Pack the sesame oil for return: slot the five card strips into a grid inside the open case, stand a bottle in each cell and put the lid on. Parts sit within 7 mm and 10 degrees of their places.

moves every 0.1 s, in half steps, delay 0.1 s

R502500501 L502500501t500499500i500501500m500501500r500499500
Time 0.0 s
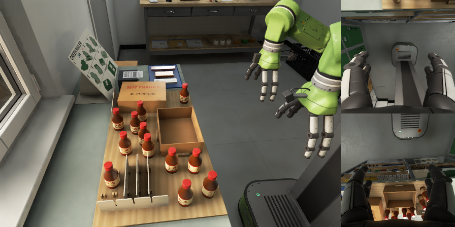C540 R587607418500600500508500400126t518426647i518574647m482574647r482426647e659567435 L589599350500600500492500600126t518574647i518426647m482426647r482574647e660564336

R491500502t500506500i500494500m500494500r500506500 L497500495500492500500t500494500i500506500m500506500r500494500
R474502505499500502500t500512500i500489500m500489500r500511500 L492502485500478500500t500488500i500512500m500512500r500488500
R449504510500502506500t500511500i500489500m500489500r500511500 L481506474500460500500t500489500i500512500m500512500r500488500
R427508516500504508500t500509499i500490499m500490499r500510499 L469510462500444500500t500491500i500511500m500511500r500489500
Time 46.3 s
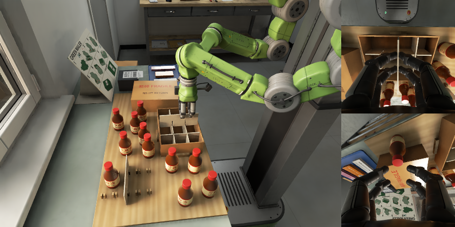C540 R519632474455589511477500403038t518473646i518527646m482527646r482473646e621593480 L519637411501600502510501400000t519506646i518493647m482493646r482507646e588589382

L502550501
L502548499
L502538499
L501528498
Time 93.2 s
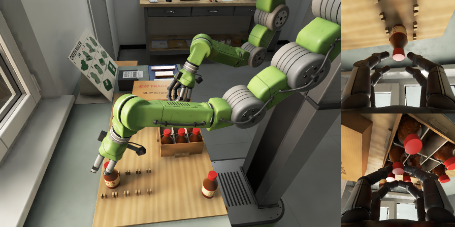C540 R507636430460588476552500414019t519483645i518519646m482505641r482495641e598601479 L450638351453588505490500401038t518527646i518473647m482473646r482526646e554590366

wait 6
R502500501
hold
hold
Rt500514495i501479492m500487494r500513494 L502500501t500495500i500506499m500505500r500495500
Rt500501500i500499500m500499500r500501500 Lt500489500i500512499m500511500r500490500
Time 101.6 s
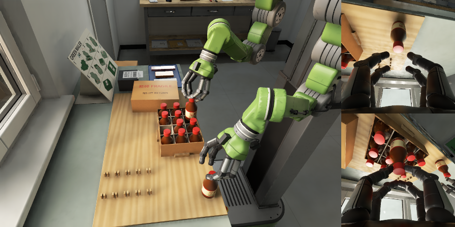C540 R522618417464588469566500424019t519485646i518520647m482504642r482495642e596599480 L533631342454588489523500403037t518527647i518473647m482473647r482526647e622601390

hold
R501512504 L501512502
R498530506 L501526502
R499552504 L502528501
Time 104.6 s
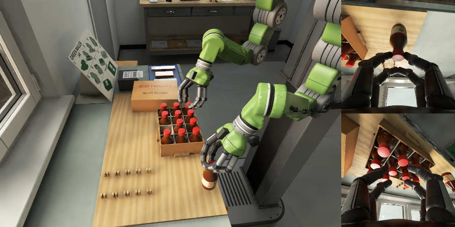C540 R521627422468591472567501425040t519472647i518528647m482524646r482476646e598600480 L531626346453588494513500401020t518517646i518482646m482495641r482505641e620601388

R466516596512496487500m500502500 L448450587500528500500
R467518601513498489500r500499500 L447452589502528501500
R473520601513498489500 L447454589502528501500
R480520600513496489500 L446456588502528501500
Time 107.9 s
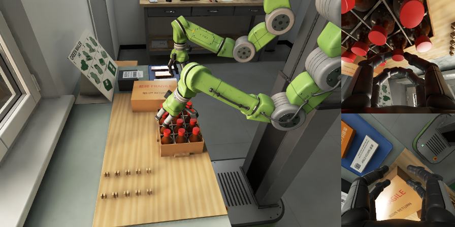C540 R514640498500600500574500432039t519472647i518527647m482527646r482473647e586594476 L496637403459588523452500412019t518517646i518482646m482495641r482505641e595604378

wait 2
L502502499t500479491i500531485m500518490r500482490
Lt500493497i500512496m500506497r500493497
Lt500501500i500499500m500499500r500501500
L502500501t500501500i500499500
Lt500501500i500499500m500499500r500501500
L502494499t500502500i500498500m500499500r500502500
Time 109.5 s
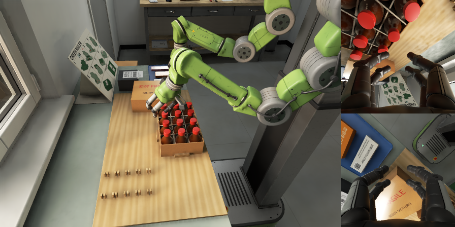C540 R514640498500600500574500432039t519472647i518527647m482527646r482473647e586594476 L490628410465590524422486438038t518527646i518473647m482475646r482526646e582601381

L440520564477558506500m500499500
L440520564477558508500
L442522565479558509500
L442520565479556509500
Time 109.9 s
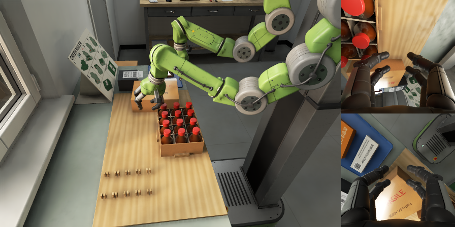C540 R514640498500600500574500432039t519472647i518527647m482527646r482473647e586594476 L477632424471593522405476480038t518527646i518473647m482473647r482526646e566595388

L440520564479556509500
L441520562479556509500
L444520559479554507500
L452518553483548508500
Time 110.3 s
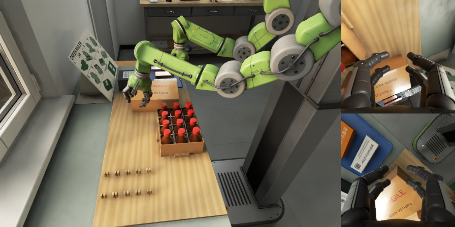C540 R514640498500600500574500432039t519472647i518527647m482527646r482473647e587594476 L464637437476595518407472524038t518527646i518473647m482473647r482526646e550584397

L467512536488534505500
L482506520493520504500
L493500509
hold
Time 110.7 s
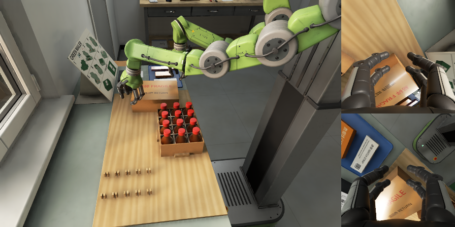C540 R514640498500600500574500432039t519472647i518527647m482527646r482473647e587594476 L456640446478596515418474551038t518527646i518473647m482473647r482526646e540572405

L502498499501500502500
hold
R501502498t500498500i500502500m500503500r500497500 L501502498500500500500t500503500i500497500m500497500r500504500
R501516498i500503500 L501516498
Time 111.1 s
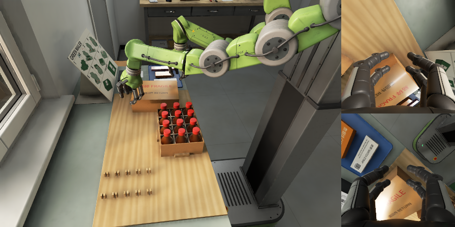C540 R514640498500600500574500432039t519472647i518527647m482527646r482473647e587594476 L455641446477596515419472552038t518527646i518473647m482473647r482526646e540573405

R502534499 L503534497i500498500r500503500
R502544499 L505546497
R499546498 L504546499
R494532492 L507532504
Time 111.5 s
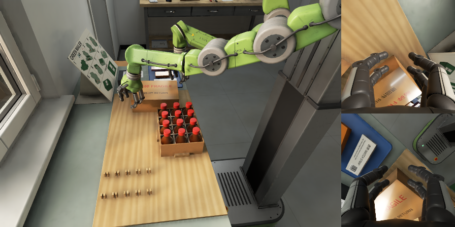C540 R514646498500600500574500432043t519471647i518530647m482530646r482471647e587596476 L455647446477596515419473552043t518530646i518470647m482470647r482530647e539571406

R491516489 L514516508
R489506487 L518504511
R491498489 L518496509
R493480494499498502500 L512478503
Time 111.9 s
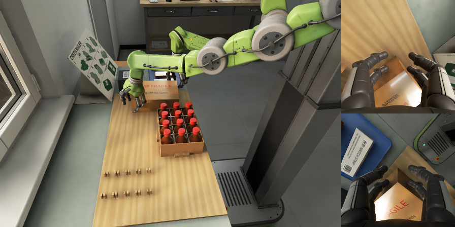C540 R512652497500600500574500432043t519471647i518530647m482530646r482470647e586597476 L457652448477596515419473552043t518530646i518470647m482470647r482530647e539572407

R493462502499494502500 L514466494500494500500
R484454514500482500500m500498500 L523456484500480500500
R472450525500468500500 L534454474500468500500r500497500
R465448529500462500500m500497500 L541452472501462498500
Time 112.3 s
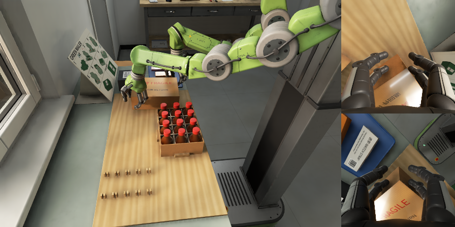C540 R510646498500600500578500437043t519471647i518530647m482532647r482470647e583596477 L460646447476596513416472546044t518530646i518470647m482470647r482533647e544577405

R463450527500460500500 L545452473501462498500r500495499
R460450524500460500500m500496500 L546452478501462498500
R459448521500460500500 L549454481501460498500r500495499
R455448518499460502500m500495499r500500499e451456517 L550452485498460499500r500494499e515508500
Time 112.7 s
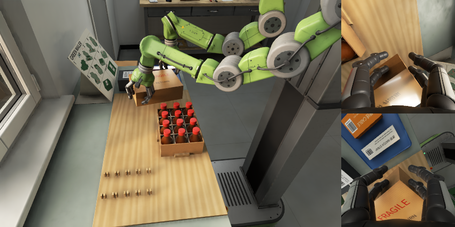C540 R502636504500600500592500462043t519471647i518530647m482532647r482470647e573590480 L468636441473596507406472521044t518530646i518470647m482470647r482532647e553585402

R457450513499462502500 L550454485498460499500
R457454506499462502500 L552456486501460498500
R460460495500460500500m500495499 L557462483501462498500r500494499
R464460479500460500500r500501500 L562462474499462498500r500494499
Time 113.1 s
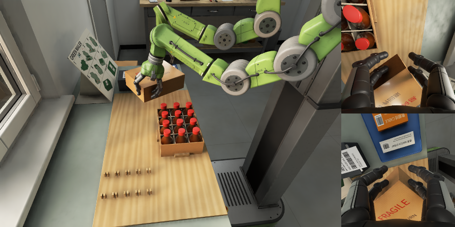C540 R492626507500600500599500490043t519471647i518530647m482531647r482469646e564582483 L478627438472596499404472492044t518530646i518470647m482470647r482531647e560588401

R472464461499462502500 L569468462499462498500
R483474435499464502500 L576478445499462498500r500494499
R493486415499466502500m500495499 L580490431499466498500
R500494404500466500500r500502501 L580496423499468498500
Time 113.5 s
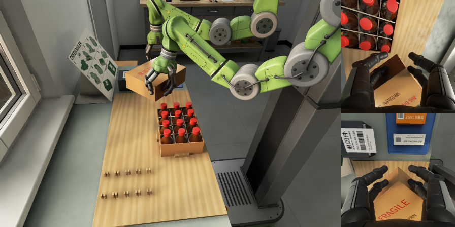C540 R486620500500600500598500518043t519471647i518530647m482530647r482469646e559576482 L492620429474596491410472466044t518530646i518470647m482469647r482531647e569591397

R503496401498468499500 L578498425501468498500m500501500r500494499
R501498401498468499500 L577500428499468498500
R502500399498468499500r500503500 L576500432499468498500
R504500397498468499500 L573500434499468498500r500494498
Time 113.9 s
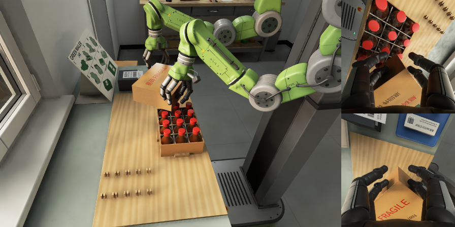C540 R485619481500600501591500541043t519471647i518530647m482530647r482469647e560576476 L508620413477596485421472446044t518530646i518470647m482469647r482530647e583594388

R506498393498468499500r500503499 L573500434499468498500
R506498391498468499500 L574500438498468499500m500502500
R509498390498470501500 L571500439498468499500
R509498390498470501500m500495498 L569500441499468498500r500494499
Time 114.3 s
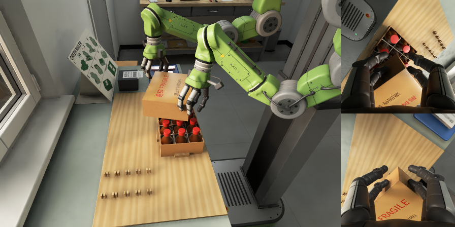C540 R486619459500600501579499562043t519471647i518530647m482530647r482470647e559576470 L524620399481596480436472429044t518530646i518470647m482469647r482530646e597594379

R509502395498470499500 L563504447501468498500
R510518422498478499500 L546518463500478500500
R507532452498488499500 L527534479498488499500
R504538478m500494499 L510538493
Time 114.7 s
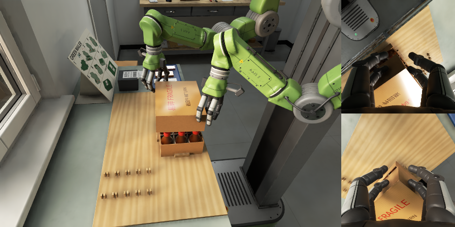C540 R487621439500600501564499577043t519470647i518530647m482531646r482470647e558576463 L536622388485596477452473417044t518530646i518470647m482470647r482530646e609593373

R504532493 L502534501499498498500
R504518499 L499518502
R504506499498500499500
hold
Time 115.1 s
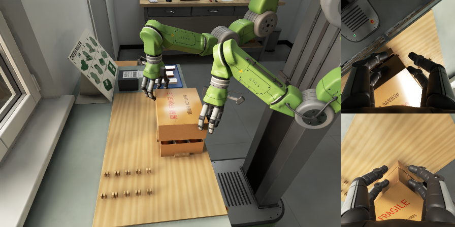C540 R487628436500600501563499578043t519470647i518530647m482531646r482470647e558579462 L538628386487596476454473416044t518530646i518470647m482470647r482530646e611597372

Rm500494500
L501500502m500502499
hold
hold
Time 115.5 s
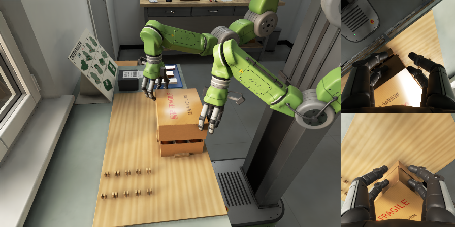C540 R487628436500600500562500578043t519470647i518530647m482530647r482470647e558579462 L538628386487596476454473416044t518530646i518470647m482470647r482530646e611597372

Rm500494499r500503499
R501508502499500498500 L498502508501500498500
R494526507498500493500 L492510512500500494500
R491536508496500491500 L490516514498500491500
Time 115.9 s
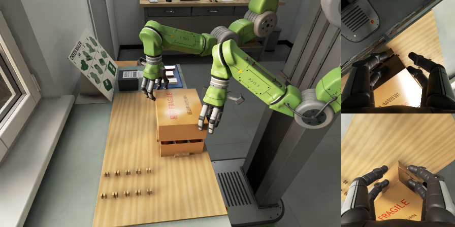C540 R487629436501600500562499578043t519470647i518530647m482530647r482470646e557579463 L538629387488596476454473415044t518530646i518470647m482470646r482530646e611597373

R495534505 L493518510497500495500m500503500
R502524499497500497500 L501514504499500498500e498498499
R512512493e502504501 L509508496e509492496
R515502492e506508500 L512502495
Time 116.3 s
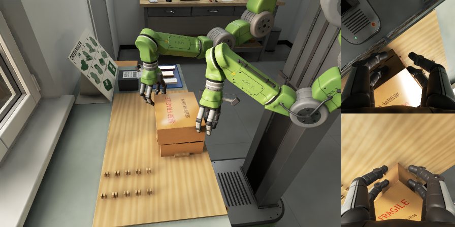C540 R485635437506600498562498579043t519470647i518530647m482530647r482470646e555581463 L537632388493596474453474416044t518530646i518470647m482470647r482530646e608597374

R512502495m500494498e506510500 L509504498
R507502498501500502500e506504500 L502510501501502502500m500502500r500494499
R505508497503500503500m500493498r500503500 L500518500503500505500e512506495
R505514497503502505500e504500499 L500524500503500505500e514510494
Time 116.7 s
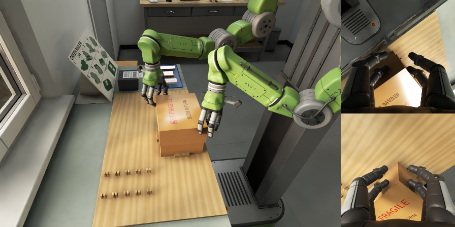C540 R487636436504600499561498579043t519470647i518530647m482530646r482470646e556582463 L538635387491596475453474416044t518530646i518470647m482470647r482530646e610597373

R505520497503502505500 L499532502503500505500
R506524500 L501534502503502505500
R502522501e502518501 L499524504e507506496
R502516501m500494499 L499516504r500494499
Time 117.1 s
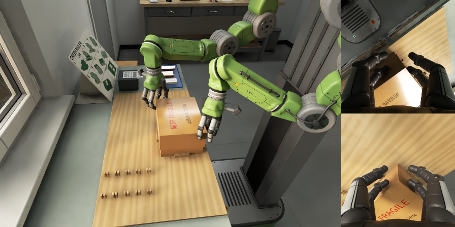C540 R487641436502600501562498579043t519470647i518530647m482530646r482470647e558583463 L538641387489597476454474415044t518530646i518470647m482470647r482530647e613600371

hold
Rr500504500
Lm500501500
hold
R499500504 L502498499
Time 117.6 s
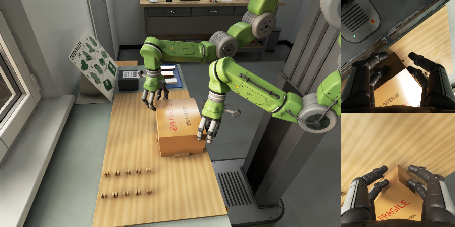C540 R487642436502600501562498579043t519470647i518530647m482530646r482470647e558585463 L538643387488597477454474415044t518530646i518470647m482471647r482530647e614600371

R492498512 L511498491500500500500
R487492523r500504499 L518492480
R485478529m500499501r500501500 L519480476m500500499r500498500
R491460533499500502500m500504501r500498500 L515462471m500499500r500504501
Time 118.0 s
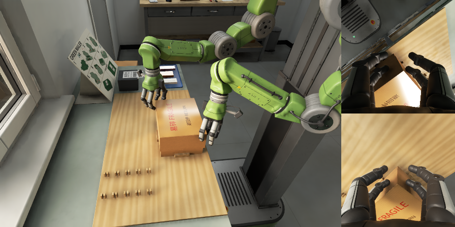C540 R485642439502600501562498579043t519470647i518530647m482525645r482473647e557584463 L540642385488597477454474415044t518530646i518470647m482471647r482525646e616600370

R495442540m500505501r500497500 L511444462r500505501
R496434543 L508434459
R496434543 L505434460
R496446534 L506446466
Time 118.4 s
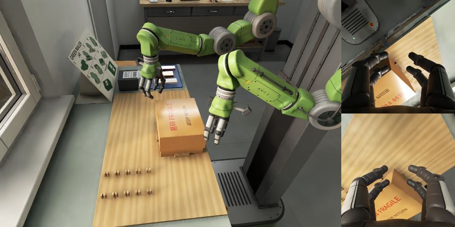C540 R483631447501600500562499579043t519470647i518530647m482529647r482471646e556580466 L542631377488597477454474415044t518530646i518470647m482470647r482529647e619596371

R498464522 L504464478
R499478512 L501480488
L502492494
hold
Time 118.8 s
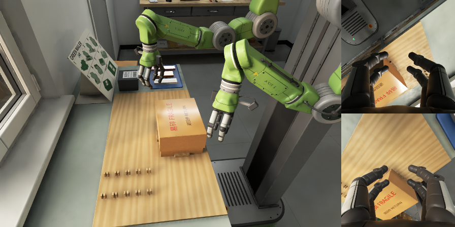C540 R482622452501600500562499579043t519470647i518530647m482529647r482470646e555576467 L543623372488597477454474415044t518530646i518470647m482470647r482529647e620592373

hold
hold
hold
hold
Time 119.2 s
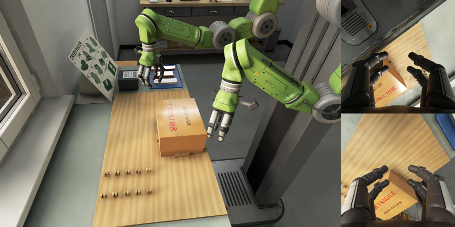C540 R482622452501600501562499579043t519470647i518530647m482529647r482470646e555576467 L543623372488597477454474415044t518530646i518470647m482470647r482529647e620592373

hold
hold
hold
hold
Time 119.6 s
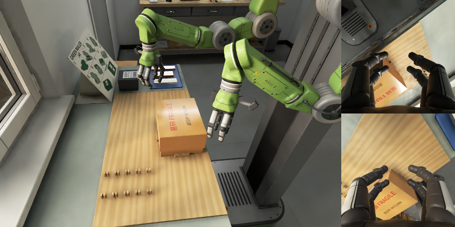C540 R482622452501600501562499579043t519470647i518530647m482529647r482470646e555576467 L543623372488597477454474415044t518530646i518470647m482470647r482529647e620592373

done
